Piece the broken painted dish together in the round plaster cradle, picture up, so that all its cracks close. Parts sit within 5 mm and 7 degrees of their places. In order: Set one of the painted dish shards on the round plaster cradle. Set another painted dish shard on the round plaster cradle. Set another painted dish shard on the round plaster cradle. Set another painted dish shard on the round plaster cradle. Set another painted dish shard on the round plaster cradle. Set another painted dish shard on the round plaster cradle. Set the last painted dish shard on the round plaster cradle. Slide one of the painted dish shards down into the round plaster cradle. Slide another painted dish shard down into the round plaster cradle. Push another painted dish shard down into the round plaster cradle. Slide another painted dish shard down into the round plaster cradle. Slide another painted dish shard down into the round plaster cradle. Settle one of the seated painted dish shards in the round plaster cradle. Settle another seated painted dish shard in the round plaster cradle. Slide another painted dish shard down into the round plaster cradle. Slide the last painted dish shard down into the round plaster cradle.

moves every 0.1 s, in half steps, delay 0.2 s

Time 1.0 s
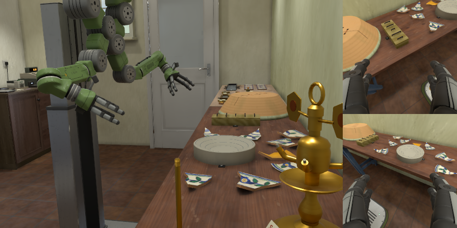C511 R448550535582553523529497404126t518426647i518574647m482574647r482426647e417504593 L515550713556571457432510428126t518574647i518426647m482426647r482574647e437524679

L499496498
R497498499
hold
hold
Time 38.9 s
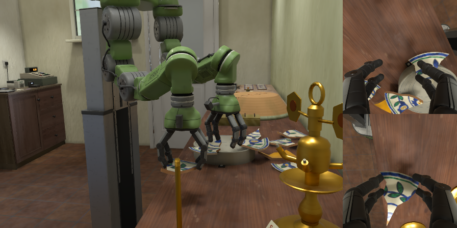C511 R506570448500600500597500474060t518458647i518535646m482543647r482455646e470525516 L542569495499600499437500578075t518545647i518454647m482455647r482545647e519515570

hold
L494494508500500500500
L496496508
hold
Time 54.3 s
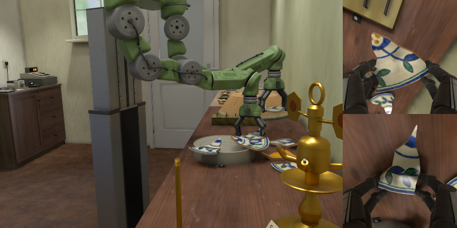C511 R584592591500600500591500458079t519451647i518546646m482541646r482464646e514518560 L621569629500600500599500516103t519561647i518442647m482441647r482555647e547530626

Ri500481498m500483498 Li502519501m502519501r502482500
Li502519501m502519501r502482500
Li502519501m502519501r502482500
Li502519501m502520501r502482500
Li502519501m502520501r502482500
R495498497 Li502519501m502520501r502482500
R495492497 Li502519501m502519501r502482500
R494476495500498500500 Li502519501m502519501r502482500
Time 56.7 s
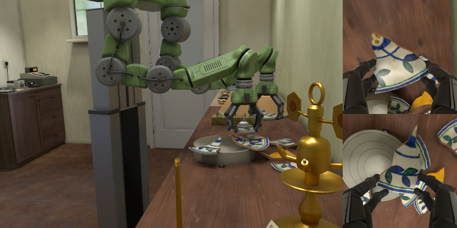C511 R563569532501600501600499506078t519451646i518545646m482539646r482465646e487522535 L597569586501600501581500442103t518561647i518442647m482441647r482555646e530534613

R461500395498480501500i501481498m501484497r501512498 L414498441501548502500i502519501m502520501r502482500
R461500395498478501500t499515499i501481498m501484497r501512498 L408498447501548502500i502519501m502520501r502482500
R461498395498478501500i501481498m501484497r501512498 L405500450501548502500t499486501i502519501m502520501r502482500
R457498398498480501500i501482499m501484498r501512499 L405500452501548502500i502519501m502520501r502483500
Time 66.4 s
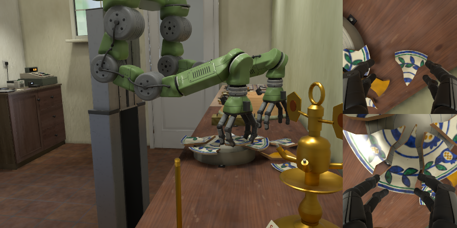C511 R554572507501600499589500545078t518450647i518545646m482540646r482466646e481527530 L604574567500600500577500564110t518563647i518437647m482437647r482563646e538520605

Ri502482498m502484498r502511498 L530530509499460498500
Ri502482498m502484498r502511498 L523524507499468498500
Ri502482498m502484498r502511498 L517516507500478500500
Ri502482498m502484497r502511498 L510508505498486501500
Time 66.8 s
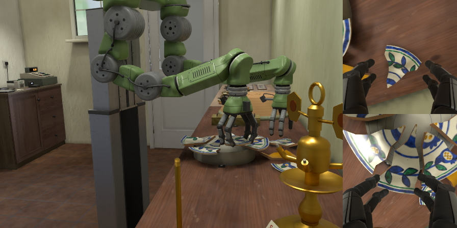C511 R554572507501600499589500545078t518450647i518545646m482540646r482466646e481527530 L612581569500600500554500584110t518563647i518437647m482437647r482563646e543521605

Ri502482498m502484497r502511498 L505504503499492498500
Ri502482498m502484497r502511498
Ri502482498m502484498r502511498
Ri502482498m502484498r502511498
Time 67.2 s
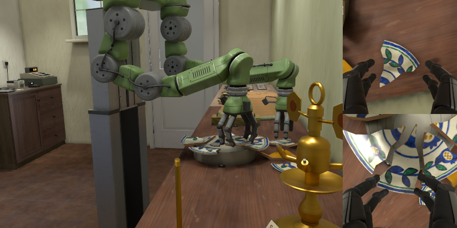C511 R554572507501600499589500545078t518450647i518545646m482539646r482466646e481527530 L614583570500600500547500588110t518563647i518437647m482437647r482563646e544521605

Ri502482498m502484497r502511498
Ri502482498m502484497r502511498
Rt500515499i502482498m502484497r502511498
Ri502482498m502484498r502511498 L496498499
Ri502482498m502484498r502511498
Ri502482498m502484498r502512498
Ri502482498m502484497r502511498
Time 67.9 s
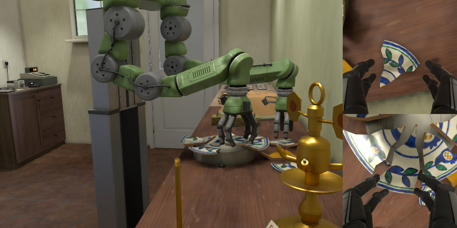C511 R554572507501600499589500545078t519451647i518545646m482539646r482466646e481527530 L613583570501600500548499588110t518563647i518437647m482437647r482563646e544521605

Ri502482498m502484497r502511498 L498498501
Ri502482498m502484497r502511498 L498500501
R498502501i502482498m502484498r502512498 L498504501
R498508501i502482498m502484498r502512498 L496512501498500501500
R499518498i502482498m502484497r502511498 L496524501
R499524498i502482498m502484497r502511498 L498534501501498502500
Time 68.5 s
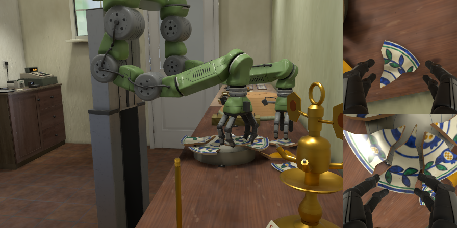C511 R554572507501600499589500545078t519451647i518545646m482539646r482466646e481527530 L613584570500600500548500588110t518563647i518437647m482437647r482563646e544521605

R498524501i502482498m502484497r502511498 L498534501
R498522501502502499500i502482498m502484498r502512498 L498530501
R498518501i502482498m502484498r502512498 L499520503
R496514501500500500500i502482498m502484497r502511498 L498510501
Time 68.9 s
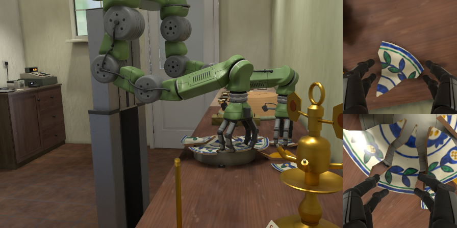C511 R554578506501600500589499545078t519451647i518545646m482539646r482466646e481529530 L613591570499600500547500588110t518563647i518437647m482437647r482563646e544524604

R496508501i502482498m502484497r502511498 L498502501
R498504501t499515499i502482498m502484497r502511498
Ri502482498m502484498r502512498
Ri502482498m502484498r502512498
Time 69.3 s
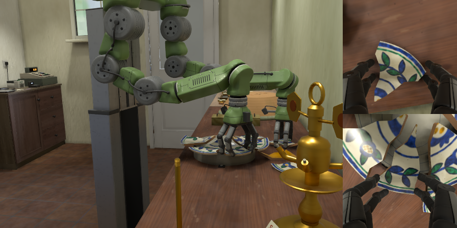C511 R554580506501600500589500545078t519450647i518545646m482539646r482466646e480531530 L613593570500600500547500588110t518563647i518437647m482437647r482563646e544524604

Ri502482498m502484497r502511498
Ri503482498m503484497r503511498 Lm500501500
Ri503482498m503484497r503511498
Ri503482498m503484497r503512498 L498502501r500501501e500510500
Ri503482498m503484497r503512498
Ri503482498m503484497r503511498 L496504501
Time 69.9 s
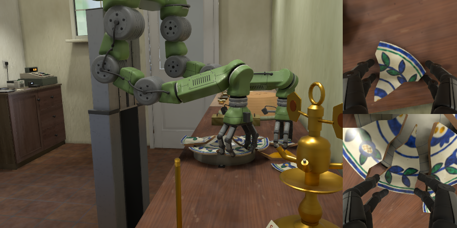C511 R554580506501600500589499545078t519450646i518545646m482539646r482466646e481531530 L613593570500600500547500588110t518563647i518437647m482437647r482563646e544525604

Ri503482498m503484497r503511498
Ri503482498m503484498r503512498
Ri503482499m503484498r503512498 Lr500499500
Rt499511500i502487499m502489499r502508499 Lt500497500i500503500m500503500r500498500
Rt500503500i501496500m501497500r501502500 Lt500495500i500505500m500505500r500496500
Rt500499500i500501500m500501500r500499500
Rt500499500i500501500r500499500 Li500505500m500506500r500495500
Rt500498500i500501500m500501500r500498500 Lt500498500i500506500m500506500r500495500
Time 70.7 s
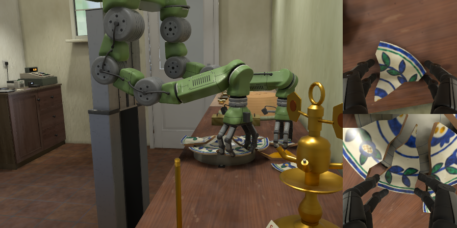C511 R554580506501600500589499545082t519449646i518547646m482541647r482464646e481531530 L613593570500600500547500588103t518559647i518440646m482440646r482562647e544526604

Rt500498500i500502500m500502500r500498500 Li500506500m500506500r500495500
Rt500494500i500506500m500508500r500491500 Lt500498500i500506500m500506500r500494500
Rt500496500m500510500r500486500 Lt500497500i500506501m500507501r500494501
Rt500499500i500502500r500487500 Lt500497500i500507501m500507501r500493501
Rt499503500 Lt500497500m500507501
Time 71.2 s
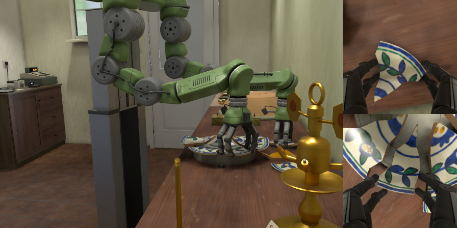C511 R554580506501600500589499545090t519444647i518551646m482546647r482459647e481531530 L613593570500600500547500588097t518557647i518444646m482445646r482559646e544526604

Rt499504500r500497500 Lt500497500i500506500r500494500
Lt500502500m500501500r500494500
Rt500502500 Lt500501500i500501500r500498500
Lt500495501i500507501m500509501r500492502
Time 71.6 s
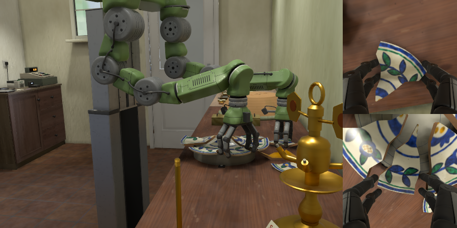C511 R554580506501600500589499545089t518447646i518552646m482551647r482449647e481531530 L613593570500600500547500588091t518555646i518447646m482447646r482556646e544526604

Lt500489500i500515500m500516500r500484501
Lt500487501i500520500m500521500r500479501
Lt500488500
hold
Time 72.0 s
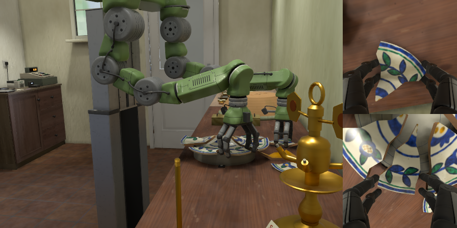C511 R554580506501600500589499545088t518448646i518552646m482551647r482448647e481531530 L613593570500600500547500588088t519553647i518449646m482449646r482555646e544526604

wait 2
R498496501 L499502503
R498492501 L496496501500502500500
R498484501 L490480501500506500500
R498476501 L484462501500510500500
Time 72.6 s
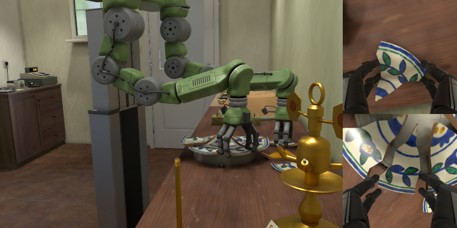C511 R553580506501600500589499545088t518448646i518552646m482551647r482448647e481531530 L613593570500600500547500588087t519553647i518449647m482449647r482554647e544526605

R499466503500498500500 L466438500500520500500
R502458499500496500500 L449424499500530500500
R517460495500486500500 L434424498500536500500
R534470489500472500500t500498500i500503500m500503500r500497500 L424434499500540500500
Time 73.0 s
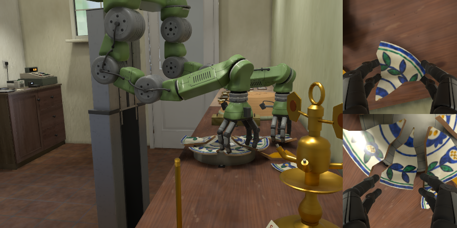C511 R554574506501600500589500545088t518448646i518552646m482551647r482448647e482527529 L608583570500600500557500582087t519553647i518450647m482449647r482554647e538523606

R553484483500458500500t500492500i500508500m500509500r500491500e529490491 L415450497501540502500e445504519
R567496479500450500500t500491500i500509500m500510500r500491500 L409466497501540502500
R573498479500446500500m500507500 L402480495501540502500
R571498480499446498500r500497500 L396492495501540502500
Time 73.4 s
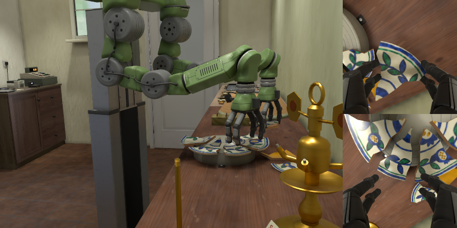C511 R563569504501600500576499565098t518443647i518557647m482557647r482443647e493524526 L591571569501600499578500563087t519553647i518450647m482449647r482554647e525523611

R567504481499446498500 L397500499501538502500
R563508480499446498500 L408504500501534502500
R555516483499446498500 L424506499501526502500
R548528485497446497500 L441508498501520504500
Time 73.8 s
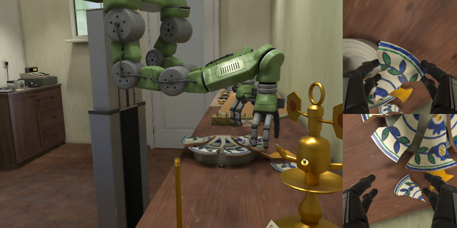C511 R578570499499600501544500590106t518439647i518561647m482561647r482439647e508521521 L571569568502600499592499538087t519553647i518450647m482449647r482554647e511524619

R539536490499450496500 L460508498499514503500
R529538493499456498500 L477506499499510503500
R519538494499464498500 L488502502
R511534496499472496500 L494500502
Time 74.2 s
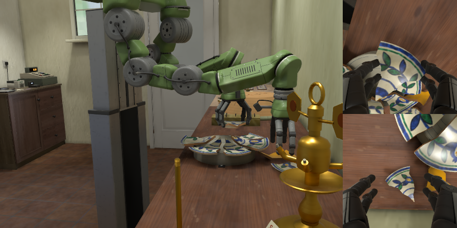C511 R588576496499600501507499600106t518439647i518561647m482561647r482438647e516522519 L560571568501600499597500526087t519553647i518450647m482449647r482554647e507525623

R504524499499482498500
R500512500499488498500
R498506501
hold
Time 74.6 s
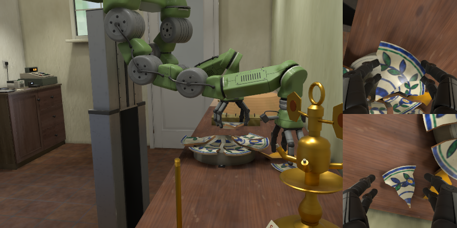C511 R591582495500600501489499599106t518439647i518561646m482561647r482438647e517524518 L559571568500600499597500524087t519553647i518450647m482449647r482554647e507525623

hold
hold
R498504501 L498502501
R500512500e502498499 L498508501e501514497
R500522500498498501500e504494499 L497518499e501526497
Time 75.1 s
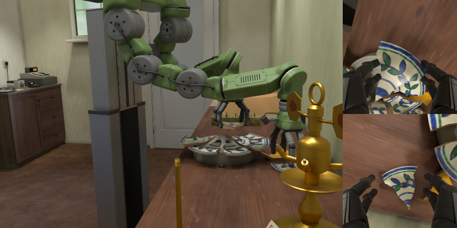C511 R591583495500600500487500599106t518439647i518561646m482561647r482438647e517524518 L559571568500600499597500524087t519553647i518450647m482449647r482554647e507525623

R498530501e504494501 L497524499499500498500e500530500
R498532501 L498526501
R498528501 L496524501
R498520501 L496520501
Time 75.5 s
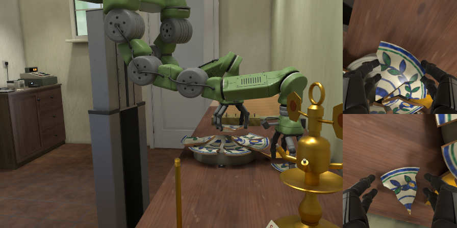C511 R591589495500600500486500599106t518439647i518561647m482561647r482438647e517524518 L559576568500600499597500524087t519553647i518450647m482449647r482554647e507530623

R498512501 L498514501
R498504501 L498508501
L498504501
Lt499489500i501519499m501519499r501481500
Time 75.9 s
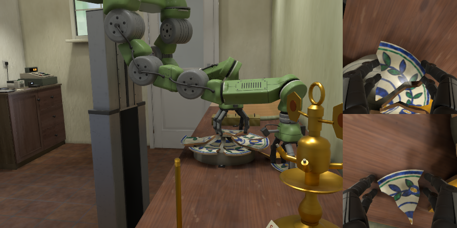C511 R591592495500600500486500599106t518439647i518561646m482562647r482438647e517525518 L559580568500600499597500524087t519553647i518450647m482449647r482554647e506532623

Ri500501500 Li501519499m501519499r501481500
Li501519499m501519499r501481500
Rm500499500 Li501518499m501519499r501481500
L499500503i501518499m501519499r501481500
Li501518499m501519499r501481500
Li501519499m501519499r501481500
Rr500500499 L499500503i501518499m501519499r501481500
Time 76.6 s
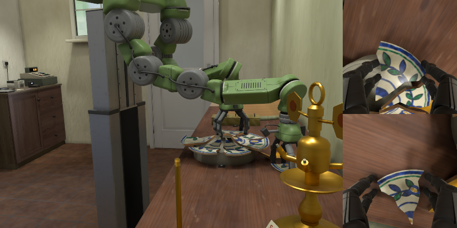C511 R591592495500600500486500599107t518439646i518562646m482562647r482438647e517525518 L559580568500600499597500525087t519553647i518450646m482449647r482554647e506532623

Li501518500m501519499r501481500
Li501518500m501519499r501481500
Li501519499m501519499r501481500
Rt500503500i500497500m500496500r500504500 Lt499491500i501514500m501514500r501486500
Rt500505500i500495500m500495500r500507501 Lt500497500i500505500m500505500r500495500
Ri500494500m500494500r500507501 Lt500501500i500499500m500499500r500501500
Rt500503500i500494500m500494500r500507500 Lt500501500m500499500r500501500
Ri500494500m500494500r500506500 Lt500501500i500498500m500498500r500501500
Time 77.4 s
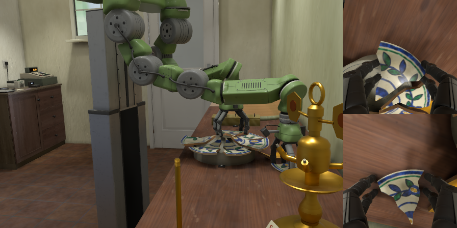C511 R591592495500600500486500599101t518442646i518559646m482559646r482442646e517525518 L559580568500600499597500525089t519554647i518449646m482449647r482555646e506532623

R496502501t500502500i500494500m500494500r500506500 Lt500502500i500497500m500498500r500502500
Rt500502500i500493500m500493500r500506500 Lt500503500i500496500m500497500r500503500
Rt500503500i500493501m500493501r500506501 Lm500498500
Rt500504500i500493501m500493501r500507501 Lt500501500i500496500r500500501
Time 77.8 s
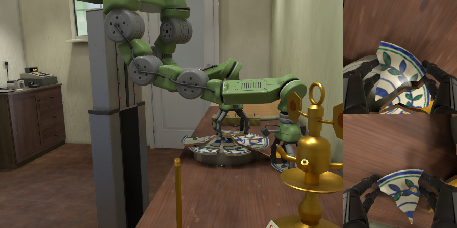C511 R591592495500600500486500599093t518445646i518554646m482554646r482448646e517525518 L559580568500600499597500524093t519556647i518447646m482446647r482557646e506532624

Ri500493501m500498501r500501501 Lr500498500
Rt500504500i500499500r500501500
Rt500505500m500499500
Li500498500
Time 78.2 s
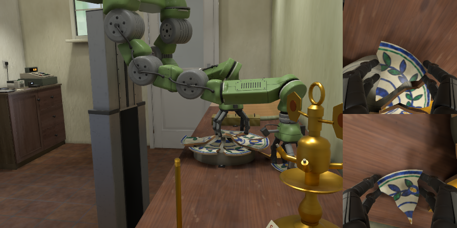C511 R591592495500600500486500599087t518448646i518550646m482551646r482449647e517525518 L559580568500600499597500524097t519558647i518445647m482445647r482558647e506532623

Rt500505500m500499500
hold
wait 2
Rt500503500
hold
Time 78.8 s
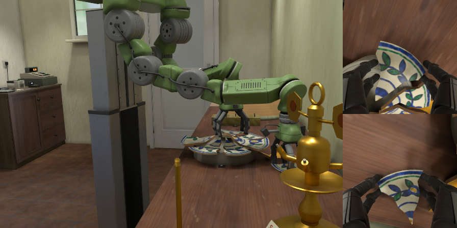C511 R591592495500600500486500599084t518452646i518551646m482552646r482450646e517525518 L559580568500600499597500524098t519558647i518444647m482445647r482557646e506532623

Rt500499500i500498500r500502500 Li500499500
Rt500504501i500490501m500491501r500509501
Rt500509500i500483500m500484500r500516500
Rt500513499i500479499m500479499r500520499
Rt500511499r500520499
hold
Rm500481500
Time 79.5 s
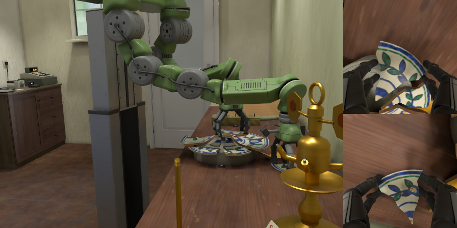C511 R591592495500600500486500599077t519455646i518548646m482550646r482451646e517525518 L559580568500600499597500524098t519558647i518444647m482445647r482557646e506532623

hold
R498502501 Li500500499
R498500501 L500496500
R498492501 L500494500i500501500
R498474501 L498488501t500499500i500499500m500499500
R498454501 L496482501i500499501
R496434501 L496476501m500499500
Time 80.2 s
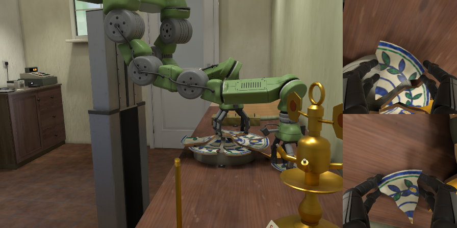C511 R591590495500600500486500599077t519455646i518548646m482550647r482450646e517524518 L559579568500600499597500524097t519558647i518444646m482445647r482557646e506531623

R496420501 L498470501m500499500e506496494
R498422501 L498466501e508498491
R498438501 L500466500
R500458500 L498474501
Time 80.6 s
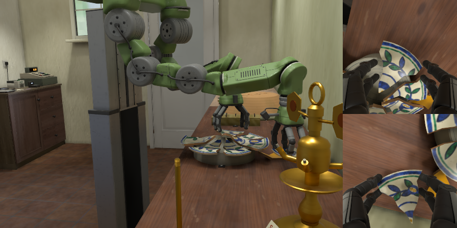C511 R591575495501600499486501599077t519455646i518548646m482550647r482450646e517518518 L559573568501600499597500524098t519557647i518443647m482444647r482557646e507530623

R498476501 L498482501
R498486501 L498490501
hold
hold
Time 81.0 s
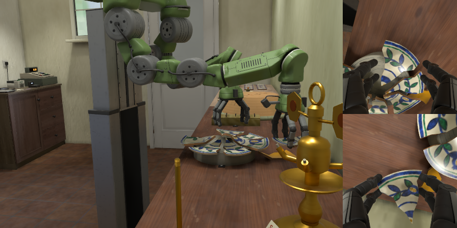C511 R591569495500600499486501599077t519455646i518548646m482550647r482450646e517515518 L559569568501600499597500524098t519557647i518443647m482444647r482557646e507528622

hold
B499497504
B494488514
B487474528
B481462542
